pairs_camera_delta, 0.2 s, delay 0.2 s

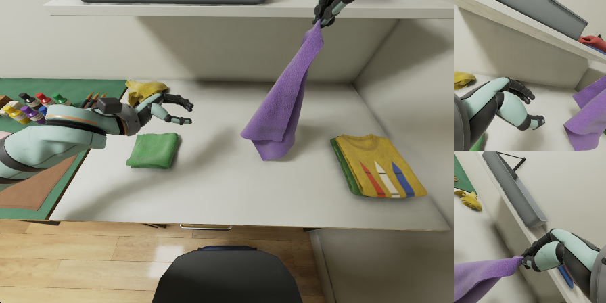R 142 -199 224, 0 27 96, -29 -92 26, 0, tips 12 35 104, 18 41 105, 4 31 101. L -97 -94 372, 90 18 41, 8 84 -54, 36, tips 12 -15 104, 17 -63 106, 3 -64 105. Base. Head 0 41. Camera 1224, 0 -54 -84

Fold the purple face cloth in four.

R: position x=+0 y=-1 z=-1 rotation rx=+0.4 ry=+0.1 rz=+0.0 thumb thumb_x=+7 thumb_y=+38 thumb_z=-26 index index_x=-5 index_y=-28 index_z=-19 middle middle_x=+1 middle_y=-7 middle_z=-4 | L: position x=+0 y=+0 z=+0 rotation rx=+0.1 ry=+0.0 rz=+0.0 grip=+1 thumb thumb_x=+0 thumb_y=+0 thumb_z=+0 index index_x=+0 index_y=+0 index_z=+0 middle middle_x=+0 middle_y=+0 middle_z=+0 | base forward=+0 left=+0 turn_left=+0.0 | head pan=-0.1 tilt=+0.0
